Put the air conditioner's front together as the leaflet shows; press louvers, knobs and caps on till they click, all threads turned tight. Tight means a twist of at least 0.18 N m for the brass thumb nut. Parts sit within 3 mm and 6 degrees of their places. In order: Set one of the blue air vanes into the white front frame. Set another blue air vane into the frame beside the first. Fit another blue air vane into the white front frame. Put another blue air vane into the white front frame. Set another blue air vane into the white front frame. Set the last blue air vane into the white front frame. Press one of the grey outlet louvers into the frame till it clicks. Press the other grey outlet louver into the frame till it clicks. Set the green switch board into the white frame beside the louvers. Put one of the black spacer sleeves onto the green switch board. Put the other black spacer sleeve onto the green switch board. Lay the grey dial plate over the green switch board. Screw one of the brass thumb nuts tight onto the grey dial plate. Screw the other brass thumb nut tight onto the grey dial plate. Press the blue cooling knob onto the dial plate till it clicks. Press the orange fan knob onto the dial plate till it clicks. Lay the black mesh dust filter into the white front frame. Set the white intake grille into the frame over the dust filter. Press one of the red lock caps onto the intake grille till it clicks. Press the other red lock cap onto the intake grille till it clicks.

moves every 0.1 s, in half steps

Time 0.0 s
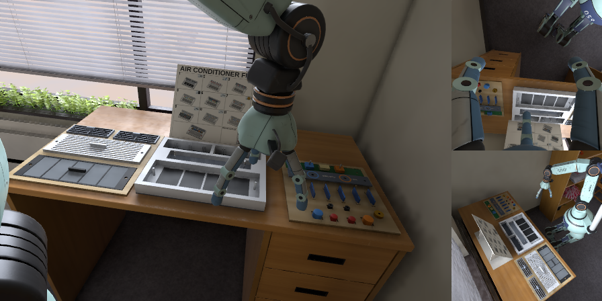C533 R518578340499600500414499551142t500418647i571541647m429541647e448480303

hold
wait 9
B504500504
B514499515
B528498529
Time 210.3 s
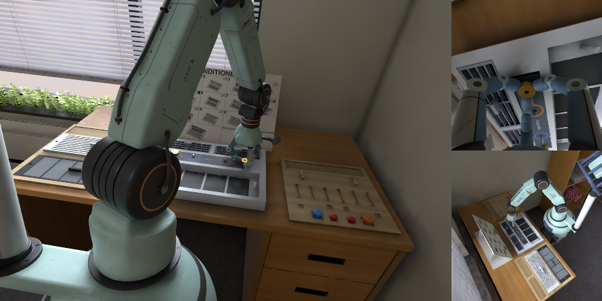C533 R524632431499600499423499436021t500481632i516510632m484509632e492500390

R500500500500526500500
R500500500500554500500
R500500500500580500500
R500500500500596500500
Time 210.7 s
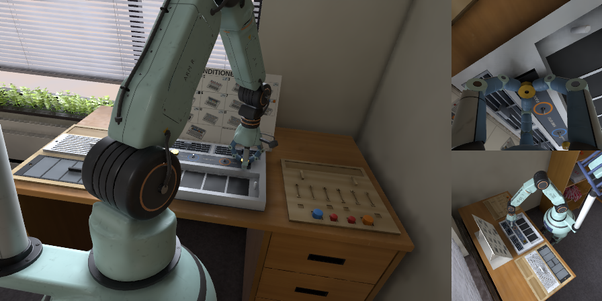C533 R524632431499600500405499469022t500480632i517509632m484509632e492500390

R500500500500602500500
R499500498500604500500t500502499i495498497m504498498
R499500498500606500500t500503499
R499500498498606501500i495497497
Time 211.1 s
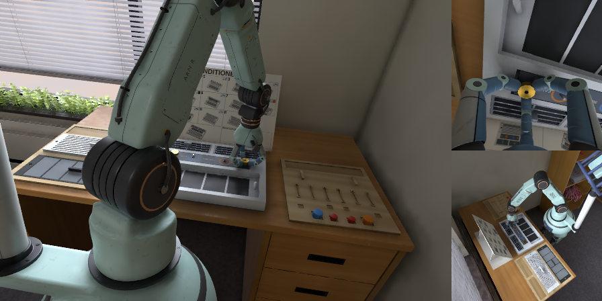C533 R524632431499600500410499545022t500480632i516509632m484509632e492499389

R499500498498604501500m505498497
R497500499500604500500
R497500499500604500500
R497500499498602501500
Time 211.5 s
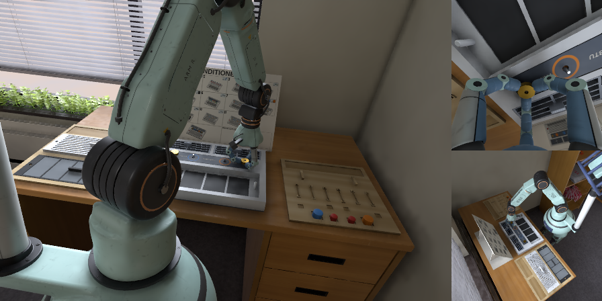C533 R524632431499600500468500595021t500481632i516509632m484508632e492499389

R497500499498604501500
R497500499500606500500
R497500499500604500500
R497500499500604500500
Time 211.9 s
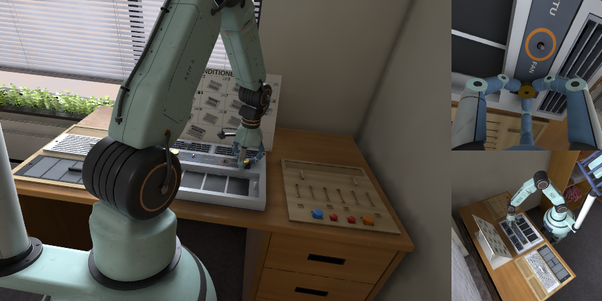C533 R524632431499600500536501593021t500481632i516509632m484509632e492500389

R498500501500604500500
R498500501498604501500
R498500501498606501500
R498500501499604498500
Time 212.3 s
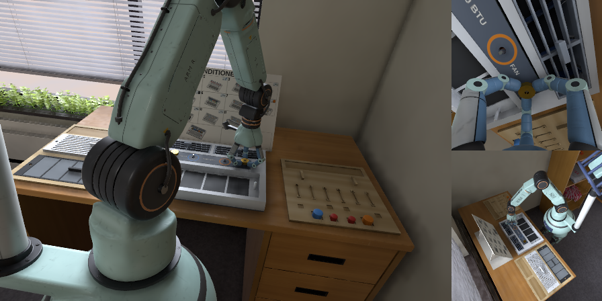C533 R524632431498600499595502531021t500481632i516509632m484509632e493500390

R498500501499604498500i495498497
R498500501500602500500
R498500501500604500500
R498500501500606500500
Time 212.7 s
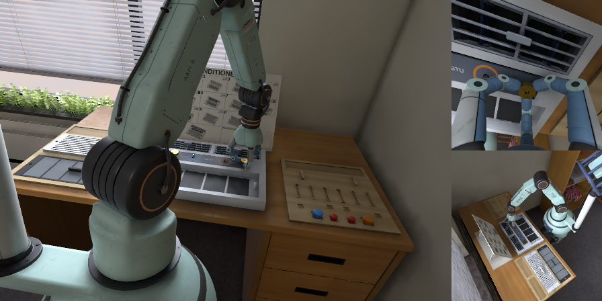C533 R524632431499600500590501456021t500481632i516510632m484509632e492500389

R498500501500606500500
R498500501500604500500
R498500501497602499500
R500500500497604499500
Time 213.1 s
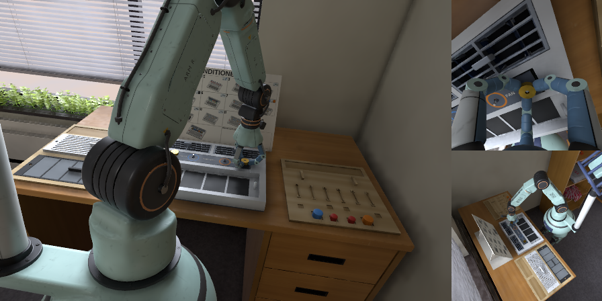C533 R524632431499600500531500405021t500481632i516510632m484509632e492500390

R500500500500602500500
R500500500500600500500t500502499i495498498m503498498
R500500500500576500500t500501500i498499500m501499500
R500500500500546500500t500499500i501501500m499501500
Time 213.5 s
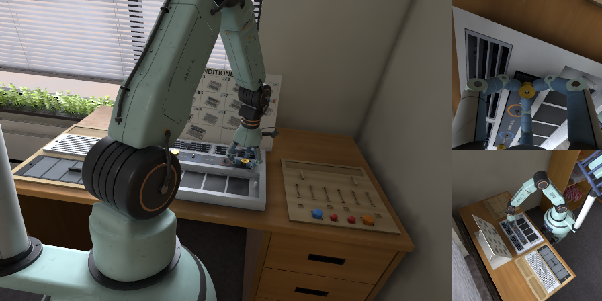C533 R524632431499600500463499407022t500481632i517510632m484509632e492500389

R500500500500508500500t500497500i503502500m497502500
R500500500500474500500
R500500500500438500500
R500500500500410500500t500499500
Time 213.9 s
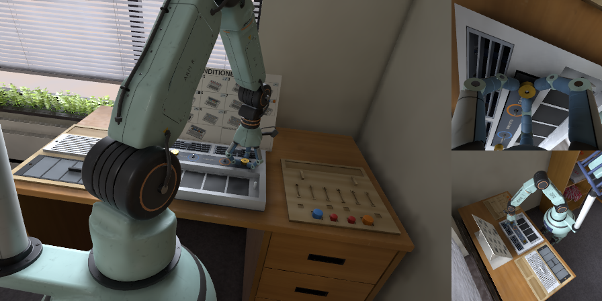C533 R524632431499600500479499402028t500478632i519512632m481511632e492500389

R500500500500398500500m499501500
R500500500500394500500
R500500500500396500500t500499501m499500501
R500500500500396500500m499500501
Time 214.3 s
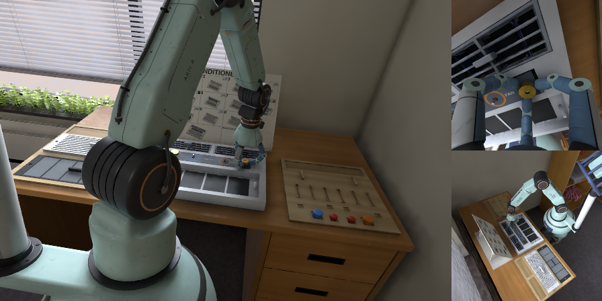C533 R524632431499600499554500416029t500478632i520512632m480511632e492500390

R500500500503398501500
R500500500503396501500
R500500500500396500500
R500500500500396500500
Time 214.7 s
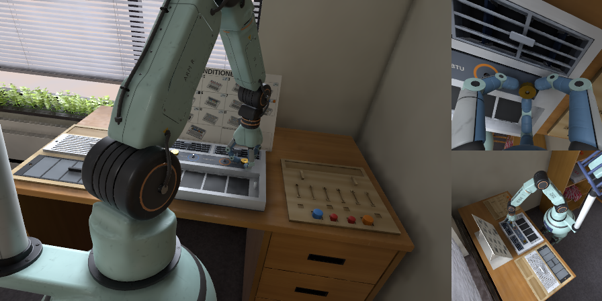C533 R524632431499600500595501469030t500477633i520512632m480511633e492500390

R500500500500396500500
R500500500500394500500
R500500500500396500500
R500500500500396500500
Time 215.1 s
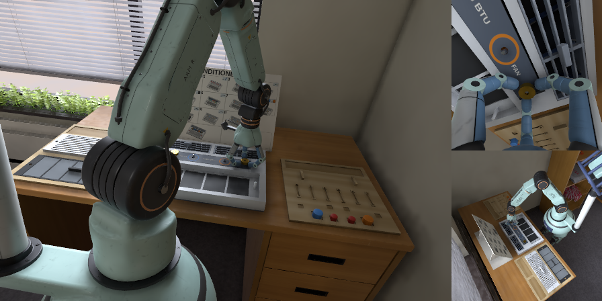C533 R524632431499600499584501554030t500477633i520512632m480511633e492500390

R500500500500396500500
R500500500501396502500
R500500500501396502500
R500500500500396500500
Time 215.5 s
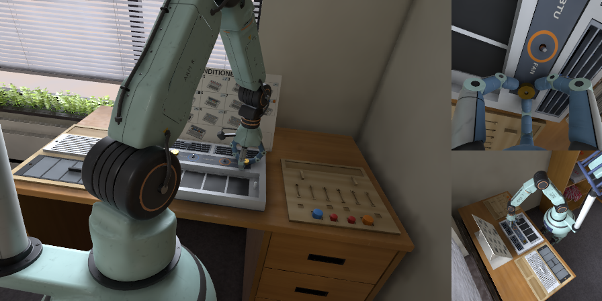C533 R524632431498600500521501598030t500477633i520512632m480511633e492500390

R500500500500398500500
R500500500500396500500
R500500500502394499500
R500500500502394499500
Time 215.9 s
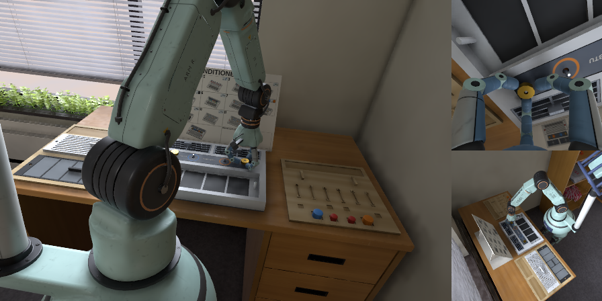C533 R524632431499600500446500584030t500477633i520512632m480511633e492500390

R500500500500398500500
R500500500500398500500
R500500500500398500500
R500500500500394500500
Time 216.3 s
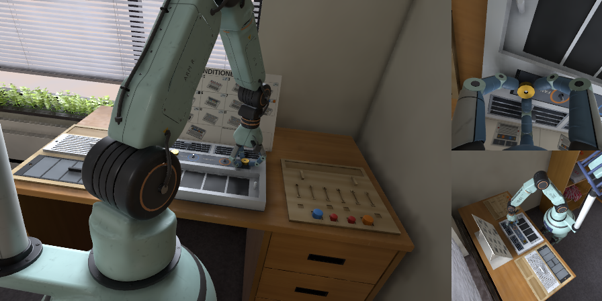C533 R524632431499600500402499522030t500477633i520512632m480511633e492500390

R500500500500396500500
R500500500500398500500t500505500i496497500m505498500
R500500500500412500500
R500500500501430502500t500505500i496497500m505497500
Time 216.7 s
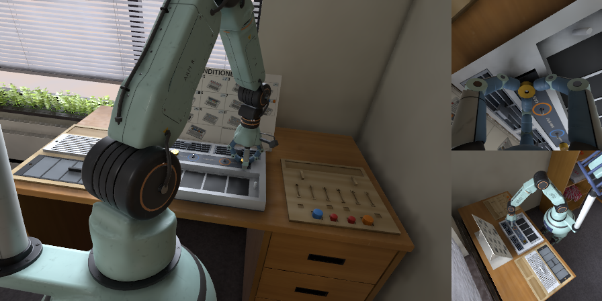C533 R524632431499600499413499451024t500480633i517510633m483510633e492500390

R500500500501462502500t500499500i500499500m505497500
R500500500500486500500t500500499i499499499m502499499
Rt500503497i496497497m504498496
hold
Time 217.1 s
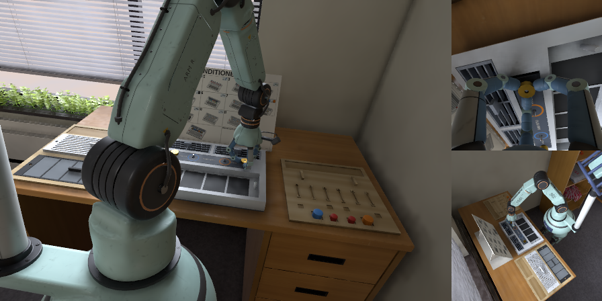C533 R524632431499600499423498436022t500480633i517510633m484509633e492500390

R500500500500506500500t500503498m503498497
R500500500500528500500m503498498
R500500500500554500500t500502499i497497498
R500500500500578500500
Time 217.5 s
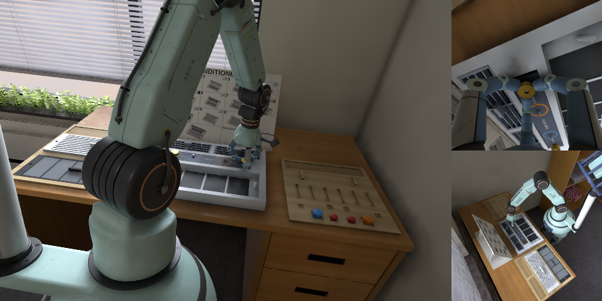C533 R524632431499600499411498454022t500480632i517510632m485509632e492500390

R500500500500596500500
R502500499500604500500
R502500499500606500500t500503499i495497498
R500500500500604500500i495497497m504497497
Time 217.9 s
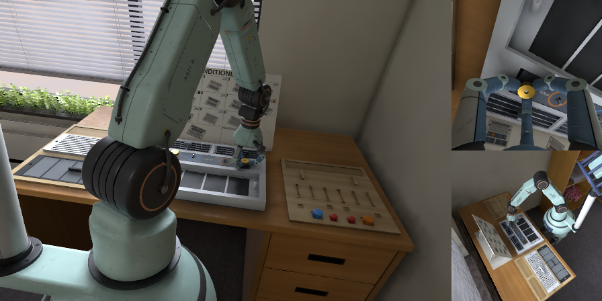C533 R524632431499600500404499527021t500480632i516509632m485509632e492500390

R499500498498604501500t500504498
R499500498498604501500
R499500498500604500500
R499498498500606500500
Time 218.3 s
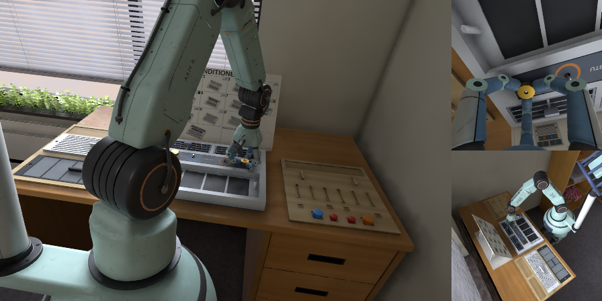C533 R524632431499600500451500587021t500481632i516509632m484509632e492500390

R499498498498604501500
R499500498498604501500
R497500499500604500500
R497500499500606500500
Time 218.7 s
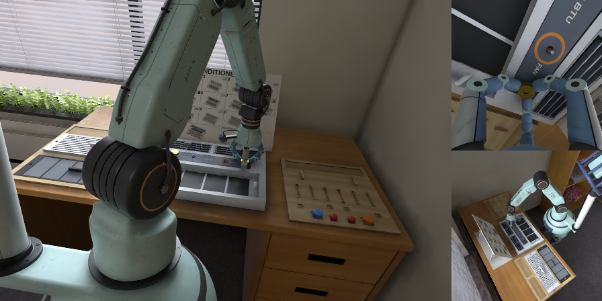C533 R524632431499600500526501596021t500481632i516510632m484510632e492500390

R497498499500606500500
R497498499500604500500
R497500499498604501500
R497500499498604501500i496496498m505495497
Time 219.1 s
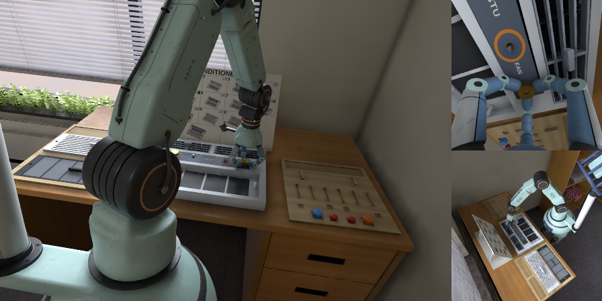C533 R524632431498600500587502549021t500481632i515510632m484510632e493500390

R498500501499602498500
R498498501499604498500
R498498501500606500500
R498500501500606500500
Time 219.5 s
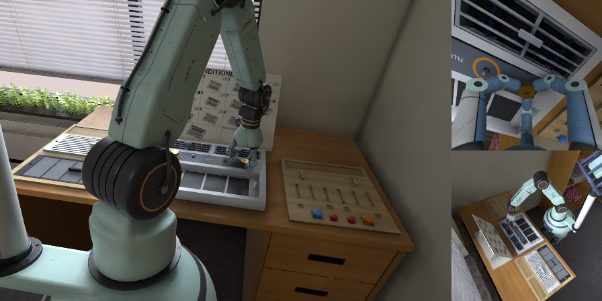C533 R524632431499600499596501473021t500481632i516510632m484510632e492500390

R497500502500604500500
R497500502500604500500
R498500501500604500500
R498500501500604500500
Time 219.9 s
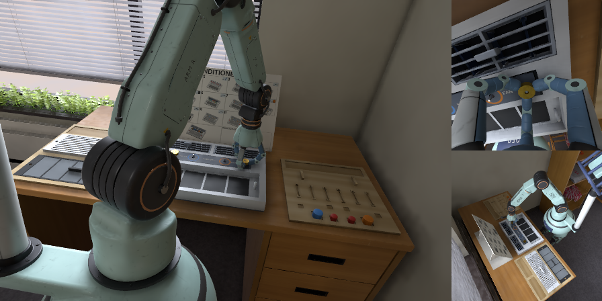C533 R524632431499600500549501413021t500481632i516510632m484510632e493500390

R499500503499604498500
R499500503497606499500
R499500503500600500500t500502499i497497498m503496498
R499500503500578500500t500501500i499499499m501499499
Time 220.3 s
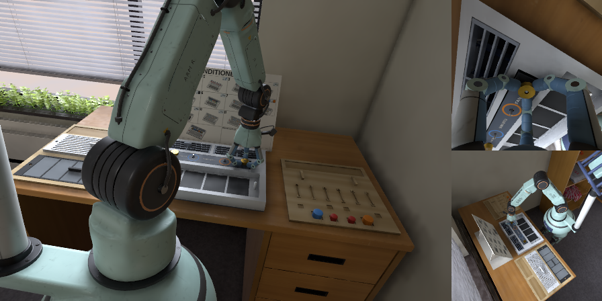C533 R524632431499600499483499401021t500481632i516509632m484510632e492500390

R499500503500548500500t500499500i501501500m499501500
R499500503500508500500t500497500i502502500m497502500
R500500500500472500500t500496500i502502500m497501500
R500500500500436500500t500498500
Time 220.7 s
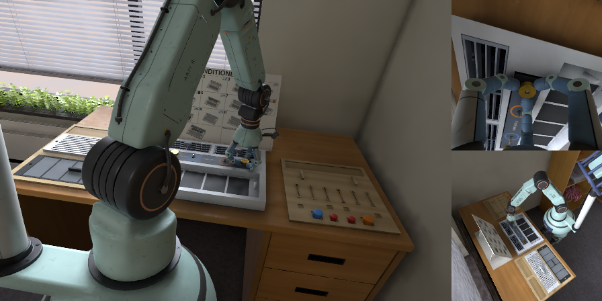C533 R524632431499600500465499406027t500478632i518511633m482511632e492500390

R500500500500410500500
R500500500500398500500
R500500500500396500500i501500500m499500500
R500500500500398500500
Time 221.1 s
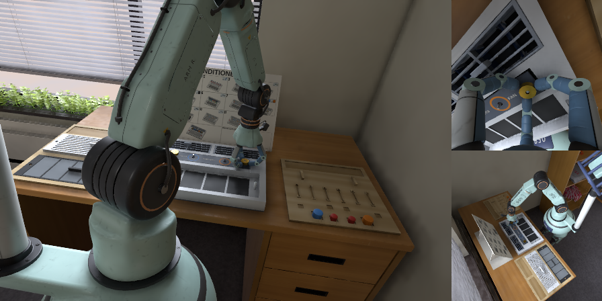C533 R524632431499600499536500407029t500477632i519512633m481511633e492500390

R500500500501398502500t500499500
R500500500501394502500
R500500500500396500500
R500500500502396499500
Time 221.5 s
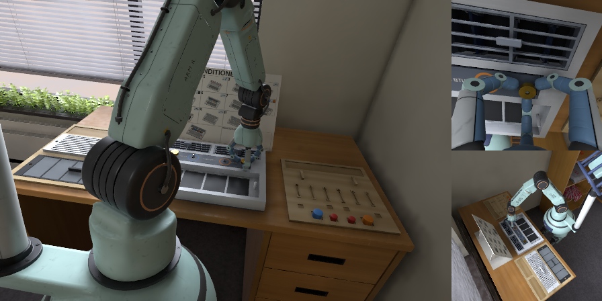C533 R524632431499600499591501459030t500477632i520512633m480511633e492500390

R500500500500396500500
R502500499500396500500
R500500500501396502500
R500500500501396502500
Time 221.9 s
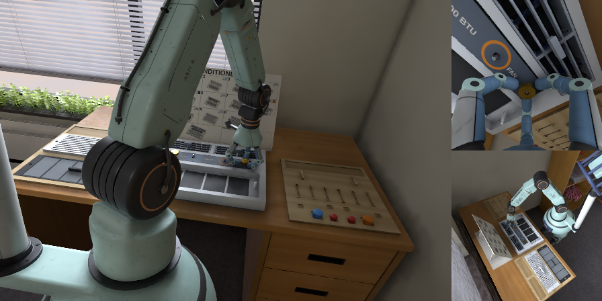C533 R524632431499600500594501535030t500477632i520512633m480511633e492500390

R500500500500396500500
R500500500500394500500
R500500500500396500500
R500500500500396500500
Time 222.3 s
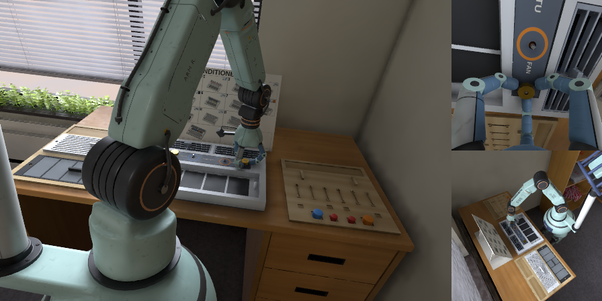C533 R524632431499600499541501591030t500477632i520512633m480511633e492500390

R500500500500396500500
R500500500501396502500
R500500500501396502500
R500500500502396499500
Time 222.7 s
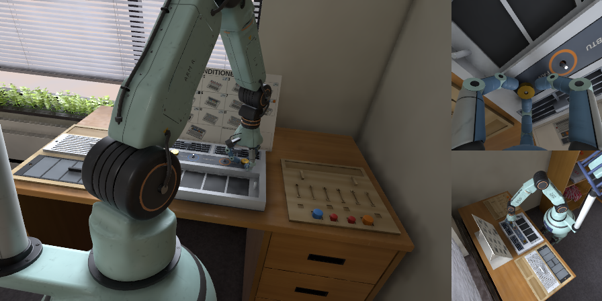C533 R524632431498600499464500593030t500477632i520512633m480511633e493500390

R500500500502396499500
R500500500500396500500
R500500500500396500500
R500500500500396500500
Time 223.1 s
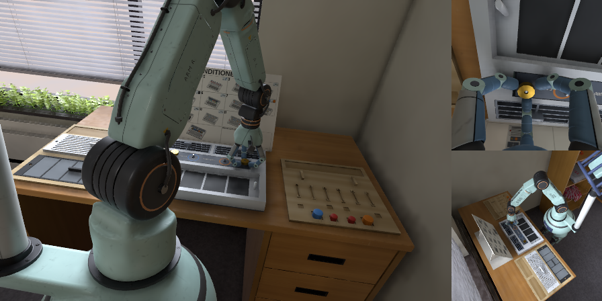C533 R524632431499600499409499541030t500477632i520512633m480511633e492500390

R500500500500398500500
R500500500502398499500
R500500500502400499500t500505500i495497500m504497500
R500500500500410500500
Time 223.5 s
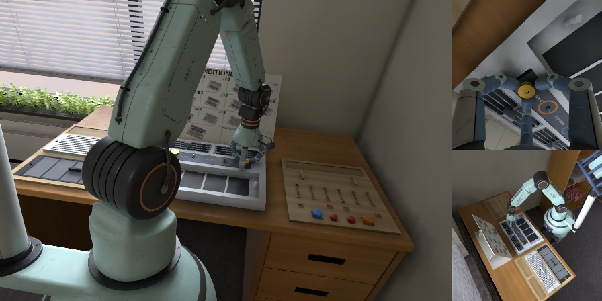C533 R524632431499600500406499466028t500478632i519511633m481511633e492500390

R500500500500430500500t500505500m504497500
R500500500500462500500t500499500i500500499m505498500
R500500500500488500500t500500499i498498498m502499499
Rt500502498i495496497m504498497
